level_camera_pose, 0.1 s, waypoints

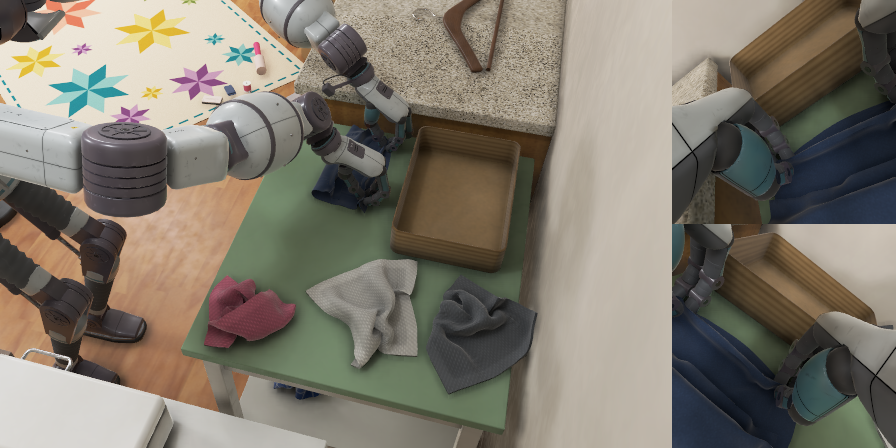R 52 1061 997, 1 100 0, 98 -1 -18, 0, tips 23 53 149, 30 71 152, 6 73 152. L 112 1061 1163, 0 100 -1, -95 0 32, 0, tips 22 -53 149, 30 -70 153, 6 -68 151. Camera 1079, 0 76 65, 100 1 0
R513765499501600500598499482000t500500500i500500500m500500500 L528765541500600499405500532000t500500500i500500500m500500500

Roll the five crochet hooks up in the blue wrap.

R512767499501600500598499482000t501514495i499488496m500496499 L527767541500600501405500532000t502484494i499512496m500502500
